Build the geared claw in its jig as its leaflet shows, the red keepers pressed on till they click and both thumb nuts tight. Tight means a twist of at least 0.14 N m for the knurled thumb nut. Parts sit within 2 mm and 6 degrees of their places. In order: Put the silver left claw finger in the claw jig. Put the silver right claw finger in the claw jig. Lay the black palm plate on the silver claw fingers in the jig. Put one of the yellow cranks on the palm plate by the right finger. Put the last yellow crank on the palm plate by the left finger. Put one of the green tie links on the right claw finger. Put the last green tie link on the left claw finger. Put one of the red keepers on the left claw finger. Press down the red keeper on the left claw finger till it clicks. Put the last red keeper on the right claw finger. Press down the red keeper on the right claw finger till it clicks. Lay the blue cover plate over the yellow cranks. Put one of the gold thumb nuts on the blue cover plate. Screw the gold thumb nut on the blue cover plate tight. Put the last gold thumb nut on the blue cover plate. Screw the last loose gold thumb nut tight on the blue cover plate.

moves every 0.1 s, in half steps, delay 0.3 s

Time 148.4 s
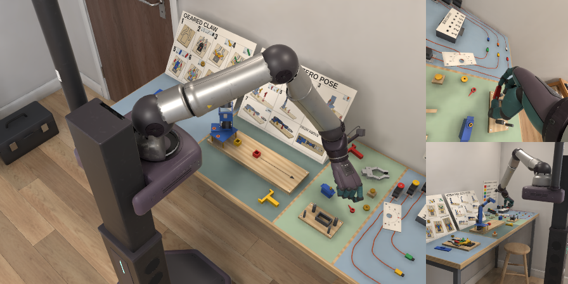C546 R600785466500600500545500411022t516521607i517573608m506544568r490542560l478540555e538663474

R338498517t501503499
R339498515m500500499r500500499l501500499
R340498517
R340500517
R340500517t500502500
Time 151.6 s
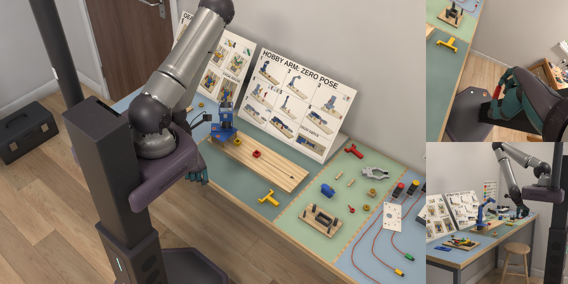C546 R481783484499600500547500412023t517521607i517572608m506544568r490541560l478540555e498654529

B500566499
B500568500
B501568500
R500500498 B501567500
B500564500
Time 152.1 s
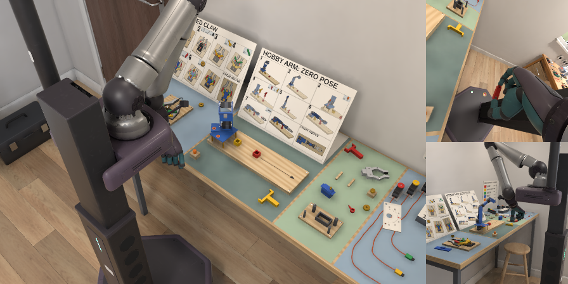C546 R460783503500600500547500412023t517521607i517572608m506544568r490541560l478540555e478654548

B500558500
B500551500
B500542500
B500533500
B500522500
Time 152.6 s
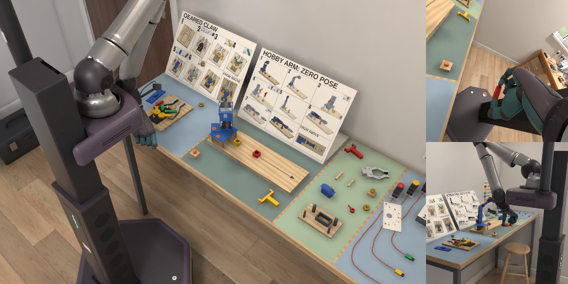C546 R435783526500600500547500412023t517521607i517572608m506544568r490541560l478540555e453654571

B500510500
hold
hold
R513506522500498500500 B500501500
R526512551500492500500
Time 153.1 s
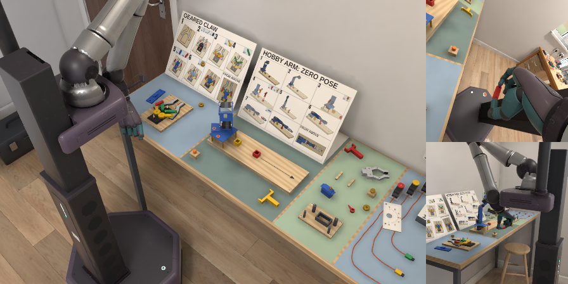C546 R424783537500600500547500412023t517521607i517572608m506544568r490541560l478540555e442654581

R543518578500466500500
R553520588500436500500
R554520584500410500500
R549518577502398500500
R543516568502392500500
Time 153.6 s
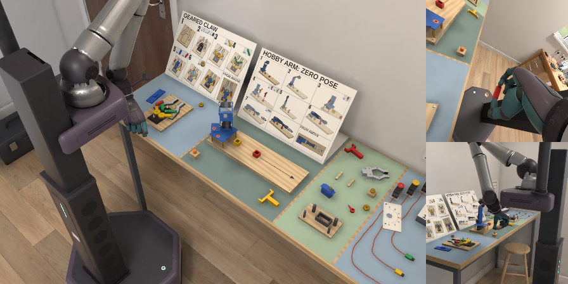C546 R427785543500600499552500415023t517521607i517572608m506544568r490541560l478540555e442653581

R539514563502390500500
R538514559502388500500t499503499
R536512557502388500500
R535512555502388500500m500500499r500500499l500500499
R534514560502390500500
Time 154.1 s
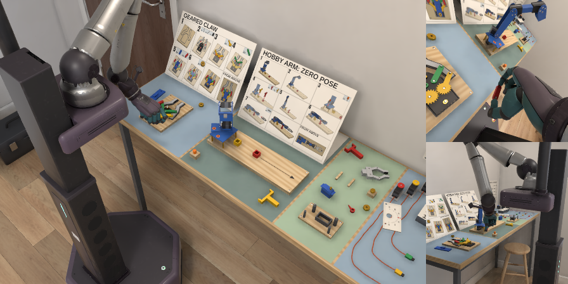C546 R437789561499600499595500470023t517521607i517572608m506544568r490541560l478540555e433656588

R539514563502390500500
R541518571502392500500
R544522574502404501500
R546528575502422501500
R538532559500450502500
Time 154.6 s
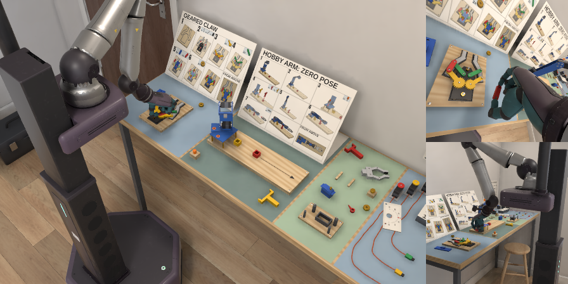C546 R445792574500600499587500549022t516521607i517572608m506544567r490541559l478540554e435659589

R525534537500474500500
R510526516
hold
hold
hold
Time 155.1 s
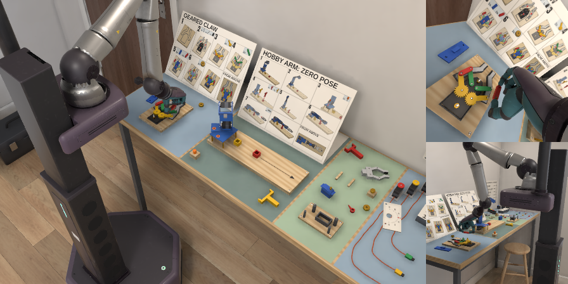C546 R453798589500600499551500586022t516521607i517572608m506544567r490541559l478540554e441662586

hold
hold
R501498498
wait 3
R495506497
R491514498
R491520498
R496518499
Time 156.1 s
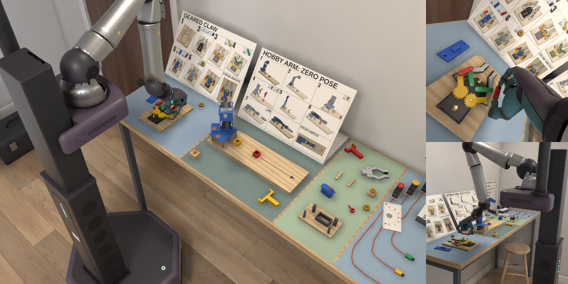C546 R454800590500600500551500586022t516521607i517572608m506544567r490541559l478540554e442663586

hold
hold
R499500496
hold
hold
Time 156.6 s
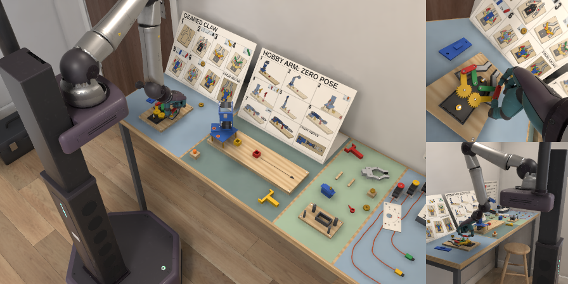C546 R452803590500600500551500586022t516521607i517572608m506544567r490541559l478540554e442667587

R500500498
R500502498
R500506498t501503499m500501499
R500508498
R500510498
R500510500
R500508498
R500504498
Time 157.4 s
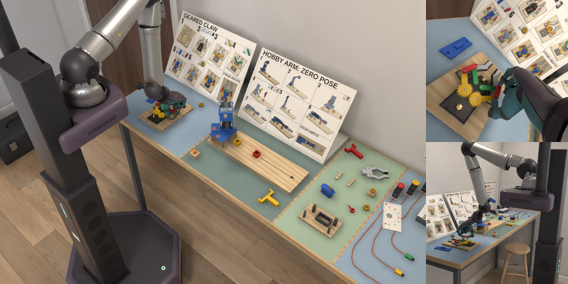C546 R452804590500600500550500586023t517521606i517572608m506544566r490541559l478540554e442668588

hold
hold
Rt500502500i500498500
Rt500500501i500499500
Rt500498500i500502500
Rt498496500i499504500
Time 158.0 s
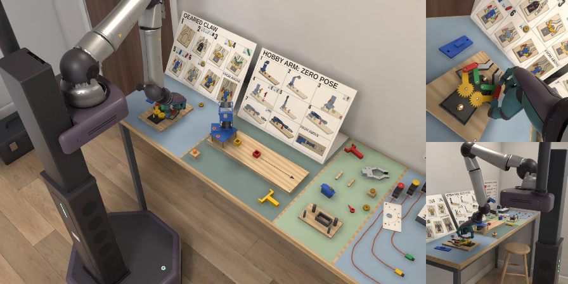C546 R452806590500600500550500586023t517521606i517573608m506545566r490541559l478540554e443670588

hold
Rt500498500i500502500m500500501r500500501l500500501
Rm500499504r500499503l500500502
Rm500500505r500498503
Rm500500505r500498503l500500502
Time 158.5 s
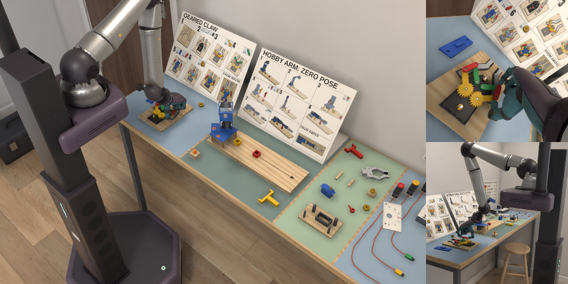C546 R452806590500600500550500586028t515517607i516576608m506545566r490541559l478540554e443670588

Rm500500504r500500502
R500496498m500499503r500500502l500500502
R500494498r500500502
R500486498m500500501r500500502
R500480498l501499502
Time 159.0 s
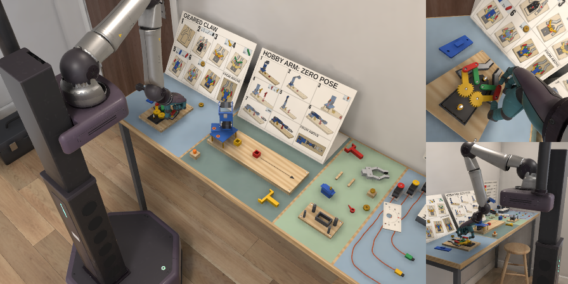C546 R452806590500600500551500586029t516517607i516577608m506544572r490539563l478540556e443670588

R500478498r500501501
R500484498
hold
hold
hold
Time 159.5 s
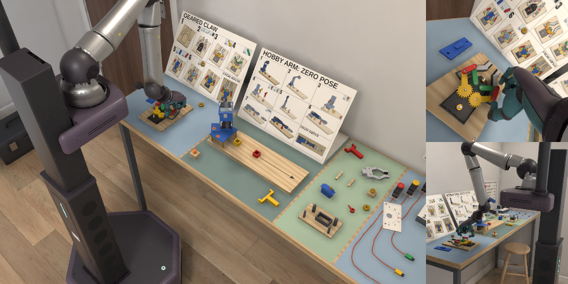C546 R452803590500600500551500586028t516517607i516577608m506544574r490540566l479539559e442667587

Rt500505500i500495500
hold
Rt500505500i500495500
Ri501495500
Ri501495500
Rt501501500i501495500
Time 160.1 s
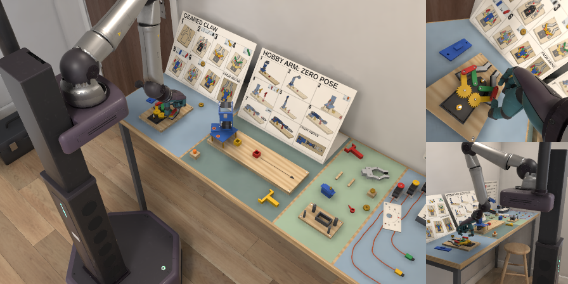C546 R452802590500600500551500586022t516521607i517572608m506544574r490540566l479539559e442666587

Rt501503500i501495500
Rt501504500i501495500
Rt500504500i500495500
Rt500504500i500495500
Rt500504500i500495500
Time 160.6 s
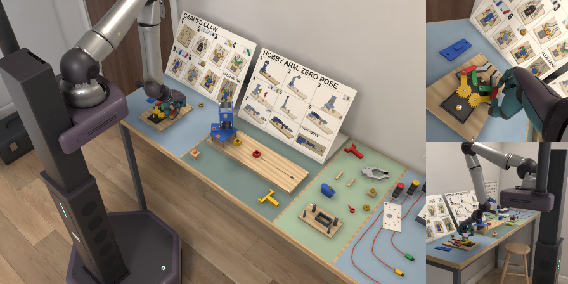C546 R452802590500600500551500586015t517524607i518565608m506544574r490540566l479539559e442666587

Rt500504500i500495500
Rt500504500i500495500
Rt501504500i501495500
Rt501504500i501495500
Rt500504499i500496499
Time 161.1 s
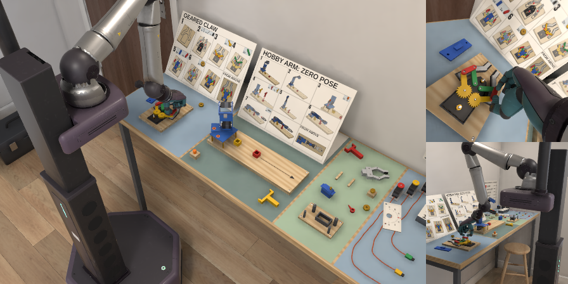C546 R452802590500600500551500586005t517531607i518557608m506544574r490540566l479539559e442666587

Rt500504499i500497499
Rt500504500
Rt500503500i500499500
Rt500504500
Rt500505500
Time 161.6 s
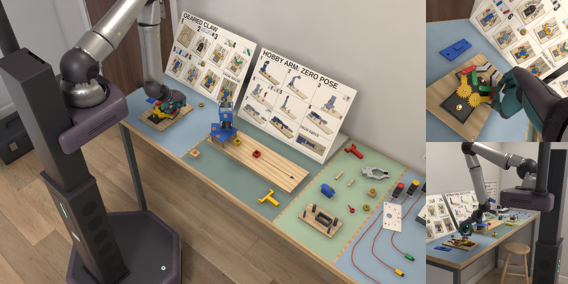C546 R452802590500600500551500586000t518537606i519552608m506544574r490540566l479539559e442666587

Rt500501499
Rt500504497i501495497m500500499r500500499l500500499
Rt501510493i502489493m500500497r500500497l500500497
R501502498t502515491i503486490m500500497
R504506499t502513492i502488492m500500497r500500497l501500497
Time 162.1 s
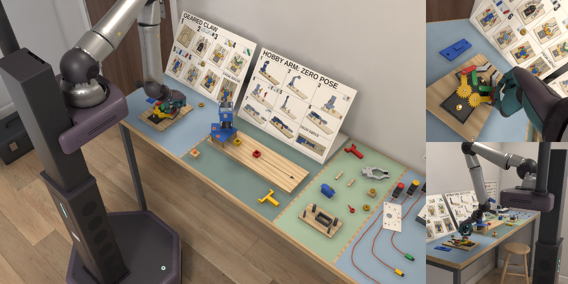C546 R452802590500600500551500586000t518540607i519552608m506544574r490540566l479539559e442666587

R506508499t502512493i502490493m500500497r500500497l501501498
R504510499t502511494i502490494m500500497l501501498
R501512498i502491494m500500497r500500497l500500498
R500512498t502510494i502491494m500500497r500500497l500500498
R500510498t502509495i502492495m500500497l500500498
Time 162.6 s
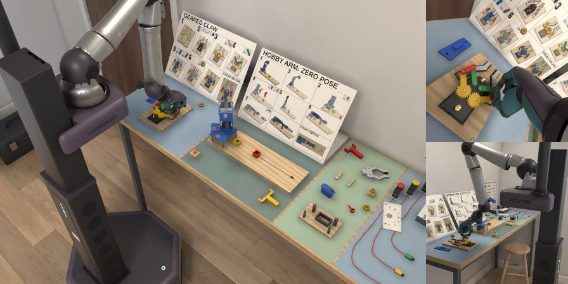C546 R453803590500600500551500586000t517540606i519550607m507544569r490540561l479540555e442667587

R500512498m500500497r499501498l500501498
R500514498m500500497
Rm500501498r500501498l500501499
Rr500501499l500501499
Rm500501499
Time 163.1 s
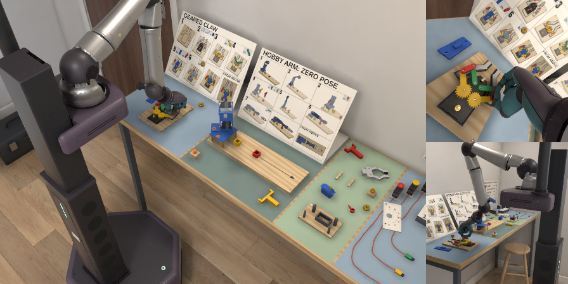C546 R453804590500600500551500586000t517540606i520550607m507544565r490541558l479541552e443669587

Rr500501499
Rr500501499
R499506496r500501499
R499496496
R499486496
R499476496
R498468499
R497466497
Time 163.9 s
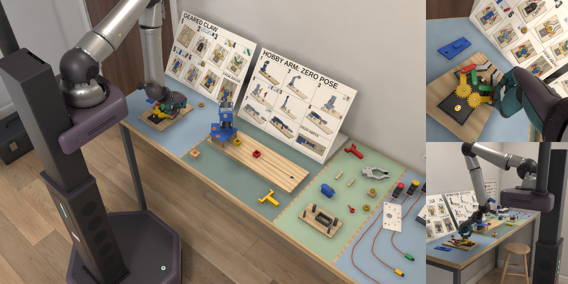C546 R453804590500600500551500586000t517540606i519550607m507545563r490542556l478542551e443668587

R500472498
hold
hold
hold
hold
